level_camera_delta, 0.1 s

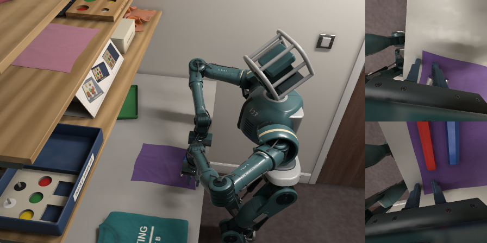R 120 1293 1276, -1 100 -1, -99 -1 15, 28. L 87 1293 1083, -1 100 1, -99 -1 16, 28. Base. Camera 2166, 2 65 76, 100 -3 0

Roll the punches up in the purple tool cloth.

R498503500500500499487 L498503500501500498487 B500500500
